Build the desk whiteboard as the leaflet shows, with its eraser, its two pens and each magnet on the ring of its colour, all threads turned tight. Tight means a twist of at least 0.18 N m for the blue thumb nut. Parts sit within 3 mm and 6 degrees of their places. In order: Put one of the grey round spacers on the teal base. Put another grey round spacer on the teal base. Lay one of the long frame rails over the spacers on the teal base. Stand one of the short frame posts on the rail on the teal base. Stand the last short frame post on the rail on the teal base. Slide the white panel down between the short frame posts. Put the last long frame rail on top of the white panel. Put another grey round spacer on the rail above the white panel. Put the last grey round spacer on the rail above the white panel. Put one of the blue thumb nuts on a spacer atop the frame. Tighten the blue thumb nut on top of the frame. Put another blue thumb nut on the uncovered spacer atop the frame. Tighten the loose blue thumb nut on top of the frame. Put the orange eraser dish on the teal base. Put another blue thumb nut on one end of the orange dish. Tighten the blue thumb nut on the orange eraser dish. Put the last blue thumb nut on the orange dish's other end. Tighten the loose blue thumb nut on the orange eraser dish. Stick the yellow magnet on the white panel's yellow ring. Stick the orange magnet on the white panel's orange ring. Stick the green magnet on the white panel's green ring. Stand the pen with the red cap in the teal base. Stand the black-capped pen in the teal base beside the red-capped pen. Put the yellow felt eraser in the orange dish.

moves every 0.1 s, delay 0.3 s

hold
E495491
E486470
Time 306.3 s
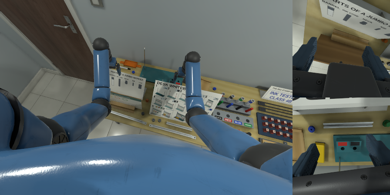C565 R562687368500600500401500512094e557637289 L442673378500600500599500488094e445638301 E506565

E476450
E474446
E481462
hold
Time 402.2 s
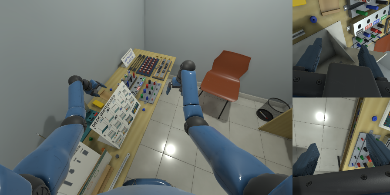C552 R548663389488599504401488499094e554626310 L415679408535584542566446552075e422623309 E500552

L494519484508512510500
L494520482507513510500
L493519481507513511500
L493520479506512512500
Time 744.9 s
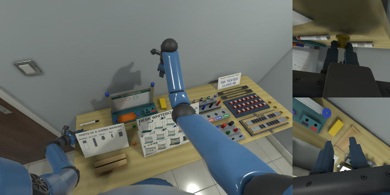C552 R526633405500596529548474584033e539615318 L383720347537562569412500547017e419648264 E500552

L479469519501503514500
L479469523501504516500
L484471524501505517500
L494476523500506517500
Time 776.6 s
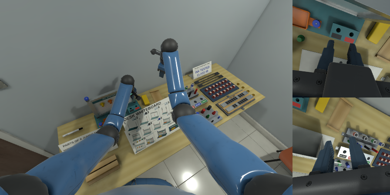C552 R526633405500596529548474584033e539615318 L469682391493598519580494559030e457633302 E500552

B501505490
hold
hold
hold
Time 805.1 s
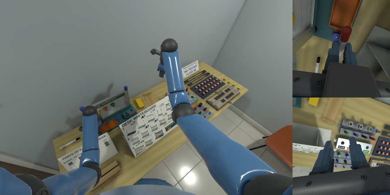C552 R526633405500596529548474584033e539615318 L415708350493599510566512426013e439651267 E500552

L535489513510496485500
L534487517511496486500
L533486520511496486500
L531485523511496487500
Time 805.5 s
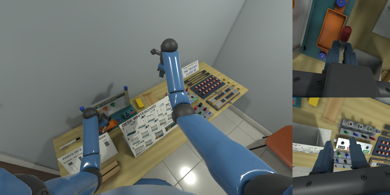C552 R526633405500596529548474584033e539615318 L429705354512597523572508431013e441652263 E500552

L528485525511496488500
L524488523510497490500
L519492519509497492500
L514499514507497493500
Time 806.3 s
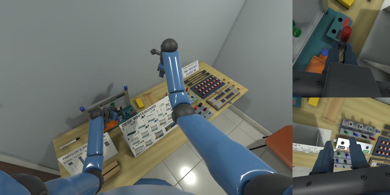C552 R526633405500596529548474584033e539615318 L453696372538576552581500441013e442653262 E500552

hold
L506502511503501498500
L514503523506502496500
L519504531507503495500
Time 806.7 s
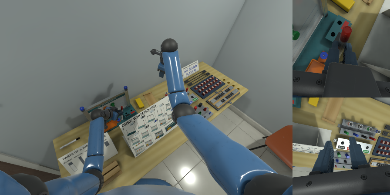C552 R526633405500596529548474584033e539615318 L454697372539575554581500441013e442653262 E500552

L520504534508503494500
L519504532508503494500
L516504526508502495500
L512507519506501496500
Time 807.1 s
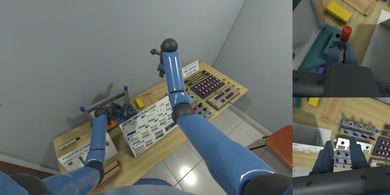C552 R526633405500596530548474584033e539615318 L459698381545569557579500439013e442651268 E500552

L508511512504501497500
L504511506
L501511502
hold
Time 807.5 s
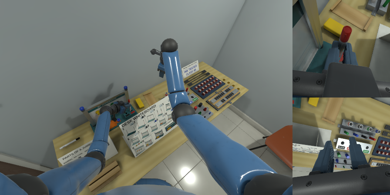C552 R526633405500596529548474584033e539615318 L466702394552558563577500436013e442648278 E500552

L500503499
hold
hold
L498503500
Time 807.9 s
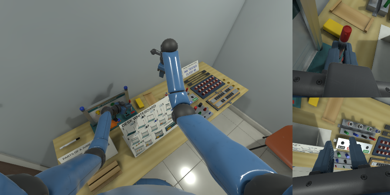C552 R526633405500596530548474584033e539615318 L467705395553556564577501436013e442646282 E500552

L497503501
hold
L499503500
L502503498
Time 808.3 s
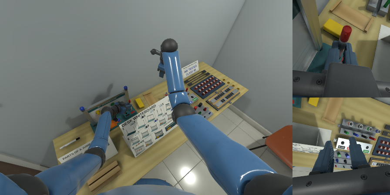C552 R526633405500596530548474584033e539615318 L467705395553556564577500436013e442646282 E500552

L504503496
hold
hold
L500503499
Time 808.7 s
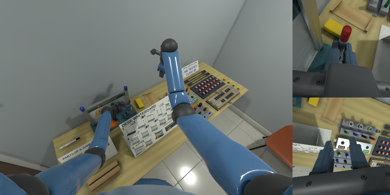C552 R526633405500596530548474584033e539615318 L467705395553556564577501436013e442646282 E500552

L499503500
hold
hold
hold
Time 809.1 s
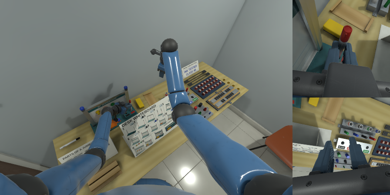C552 R526633405500596530548474584033e539615318 L467705395553556564577501436013e442646282 E500552

L500499499
L500496499
L500495501
L501497501
L501501501
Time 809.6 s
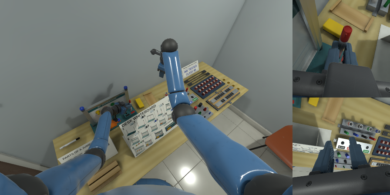C552 R526633405500596529548474584033e539615318 L467704395553557563577500436013e442646282 E500552

L501504500
L500504500
L500503500
hold
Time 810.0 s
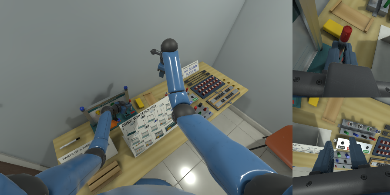C552 R526633405500596529548474584033e539615318 L467704395553557563577500436013e442646282 E500552

hold
hold
L499503501
L497503502
hold
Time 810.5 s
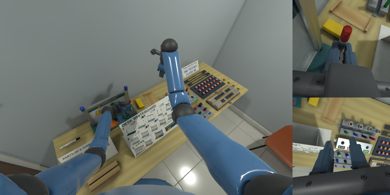C552 R526633405500596530548474584033e539615318 L468705396553556564577501436013e442646283 E500552

L499503500
L502503498
L504503496
hold
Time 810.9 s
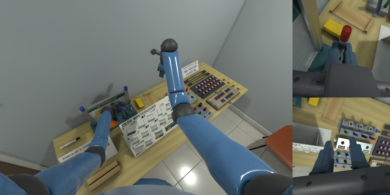C552 R526633405500596530548474584033e539615318 L467705396553556563577500436013e442646284 E500552

hold
L500502499
L499502500
hold
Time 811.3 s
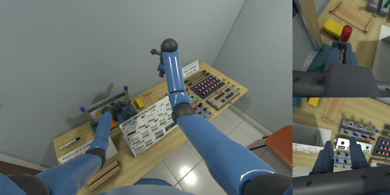C552 R526633405500596529548474584033e539615318 L468705395552556564577501436013e442646282 E500552

hold
L500499500
L499495500
L498495498
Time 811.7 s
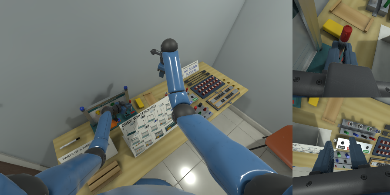C552 R526633405500596530548474584033e539615318 L467705395553556564577501436013e442646282 E500552

L498498496
L498502497
L499503499
L500504500
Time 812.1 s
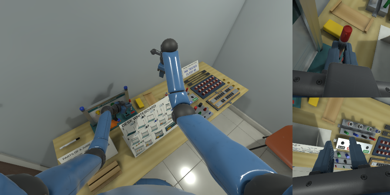C552 R526633405500596529548474584033e539615318 L467703395553557563577500436013e442646281 E500552

L500504500
hold
hold
L499502501
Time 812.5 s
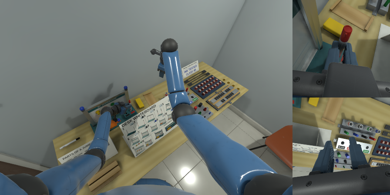C552 R526633405500596530548474584033e539615318 L467705394553557563577500436013e442646281 E500552

L498502502
hold
hold
L501502498
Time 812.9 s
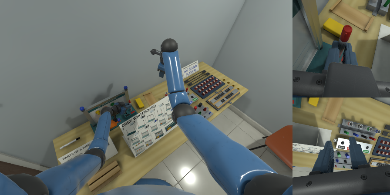C552 R526633405500596530548474584033e539615318 L467705395553556563577500436013e442646282 E500552

L503502497
L503502497
hold
L500502499
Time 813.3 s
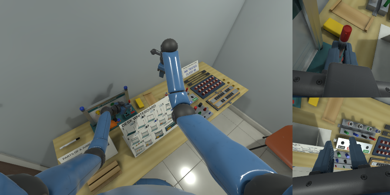C552 R526633405500596530548474584033e539615318 L466705395553556564577500436013e442646282 E500552

L499502500
hold
hold
hold
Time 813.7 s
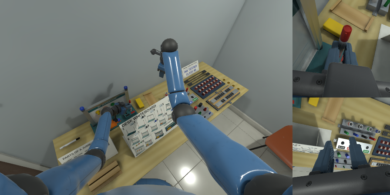C552 R526633405500596530548474584033e539615318 L467705394553556564577501436013e442647281 E500552

L499499500
L500495500
L502495503
L504498504
L503501503
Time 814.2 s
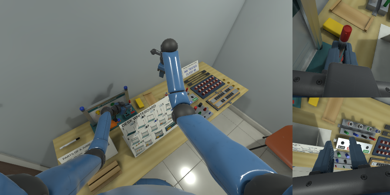C552 R526633405500596530548474584033e539615318 L467705394553557563577500436013e442646281 E500552

L501504501
L500504500
L500503500
hold
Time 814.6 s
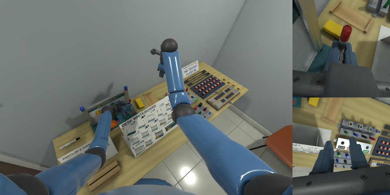C552 R526633405500596529548474584033e539615318 L468704395553557563577500436013e442646282 E500552

hold
hold
L498503501
L497503502
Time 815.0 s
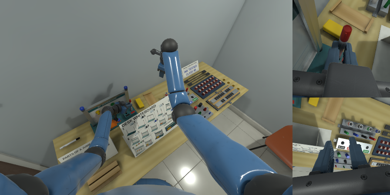C552 R526633405500596530548474584033e539615318 L468705396553556564577500436013e442646283 E500552

L497503502
hold
L503502497
L506502494
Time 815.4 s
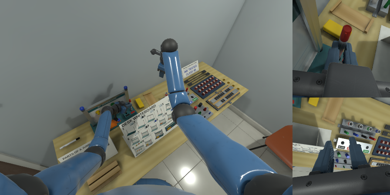C552 R526633405500596530548474584033e539615318 L467705396553556563577500436013e442645284 E500552

hold
hold
L500502499
L498502501
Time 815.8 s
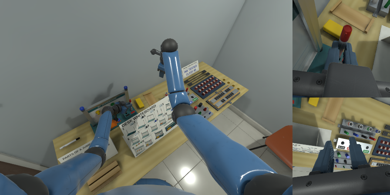C552 R526633405500596529548474584033e539615318 L468705395553556564577501436013e442646282 E500552

hold
L498502501
hold
hold
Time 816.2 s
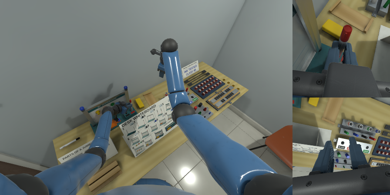C552 R526633405500596530548474584033e539615318 L468705396553556563577500436013e442646283 E500552

L500499500
L499495499
L497495497
L495498494
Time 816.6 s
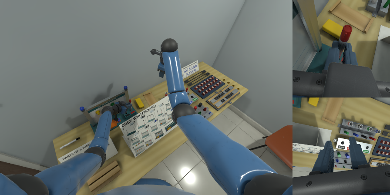C552 R526633405500596530548474584033e539615318 L468705396553556563577500436013e442646283 E500552

L496502495
L499503498
L500504500
L500503500
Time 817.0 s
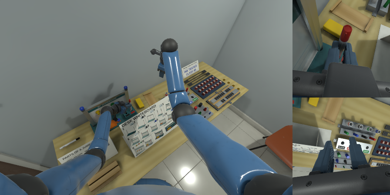C552 R526633405500596529548474584033e539615318 L467704394553557563577500436013e442647281 E500552

L500502500
hold
hold
L498502501
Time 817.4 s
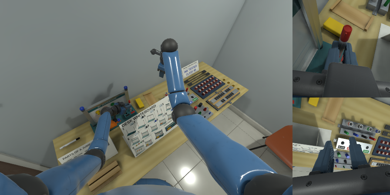C552 R526633405500596530548474584033e539615318 L466705394553556563577500436013e442647281 E500552

L496502502
L497502502
hold
L503502497
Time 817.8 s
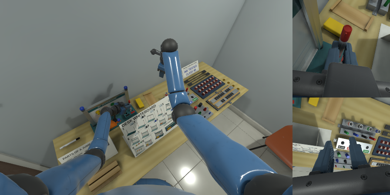C552 R526633405500596530548474584033e539615318 L466705394553556563577500436013e442646282 E500552

L506502494
L506502495
hold
L500502500
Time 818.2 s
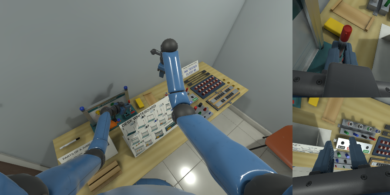C552 R526633405500596529548474584033e539615318 L466705394553556564577501436013e442646281 E500552

L498502501
hold
hold
hold
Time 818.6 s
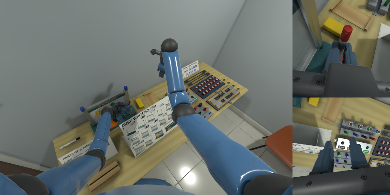C552 R526633405500596530548474584033e539615318 L467705394553556564577501436013e442647280 E500552

L500498500
L500495501
L504495505
L507498507
L505501505
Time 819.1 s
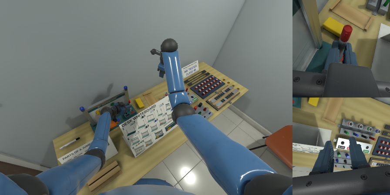C552 R526633405500596530548474584033e539615318 L466705394553557563577500436013e442647281 E500552

L502504501
L500504500
L500503500
hold
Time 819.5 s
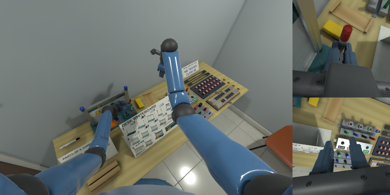C552 R526633405500596529548474584033e539615318 L468704396553557563577500436013e442646283 E500552

hold
hold
L498502501
L496502502
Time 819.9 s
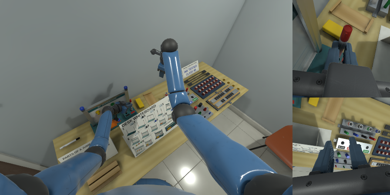C552 R526633405500596530548474584033e539615318 L468705396553556563577500436013e442645284 E500552

L496502502
L499502500
L503502497
L506502494
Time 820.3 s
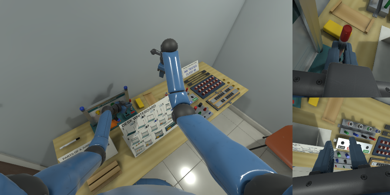C552 R526633405500596530548474584033e539615318 L467705397553556563577500436013e442645284 E500552

hold
hold
L500502500
L498502502
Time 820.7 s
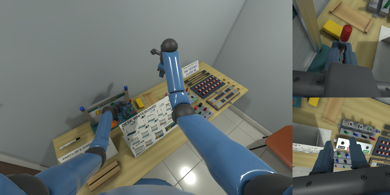C552 R526633405500596529548474584033e539615318 L469705396553556564577501436013e443646283 E500552

hold
hold
L499502500
hold
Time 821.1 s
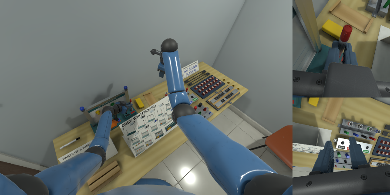C552 R526633405500596530548474584033e539615318 L468705396553556563577500436013e442646284 E500552

hold
L499498500
L499495499
L496495495
L493498491
L494501492
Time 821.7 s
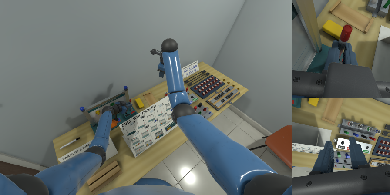C552 R526633405500596530548474584033e539615318 L468705396553557563577500436013e442646283 E500552

L498504497
L500505500
L500503501
L500502500
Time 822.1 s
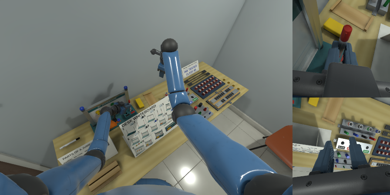C552 R526633405500596529548474584033e539615318 L466704393553557563577500436013e442647280 E500552

hold
hold
L498502501
L496502503
hold
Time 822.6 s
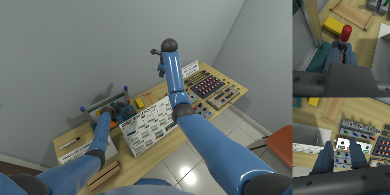C552 R526633405500596530548474584033e539615318 L466705394553556563577500436013e442647281 E500552

hold
L503502497
L506502494
L506502494
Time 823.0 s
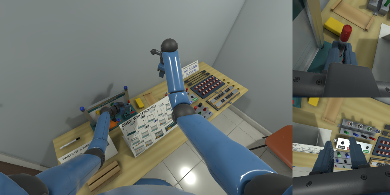C552 R526633405500596530548474584033e539615318 L465705394553556563577500436013e441646282 E500552

L503502497
L500502500
L498502502
L497502502
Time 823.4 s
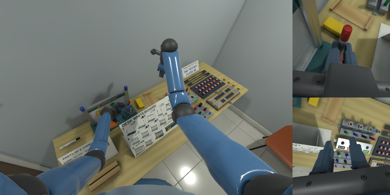C552 R526633405500596529548474584033e539615318 L467705393552556564577501436013e442647279 E500552

hold
hold
hold
R493511503501502502500
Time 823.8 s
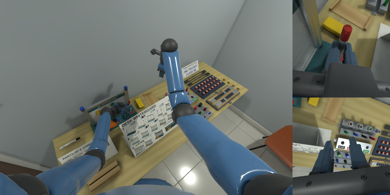C552 R526633405500596530548474584033e539615318 L466705393553556563577500436013e442647281 E500552

R485524506502503505500
R479535508502505508500 L500502500
R476540511503507510500
R474543512504508511500
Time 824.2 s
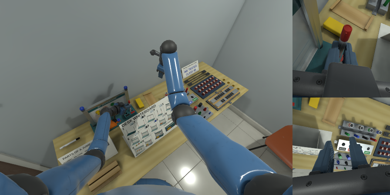C552 R525634405499595530549474583033e539615318 L466705394553556563577500436013e442647281 E500552

R472543512505508512500
R472543511505509514500
R473541510506509514500
R476539508506509513500
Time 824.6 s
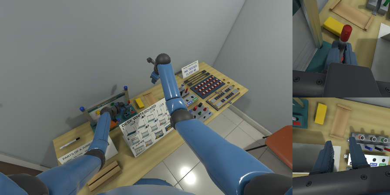C552 R513654410487593536562479576033e538619314 L466705394553556563577500436013e442647281 E500552

R479535506506509513500
R483530503505508512500
R487524502504506510500
R490518501503505508500
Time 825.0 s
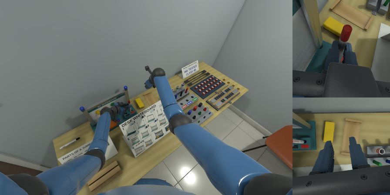C552 R503670414476587544573486566033e536623311 L466705394553556563577500436013e442647281 E500552

R492513501502504506500
R496507501
R499502500
hold
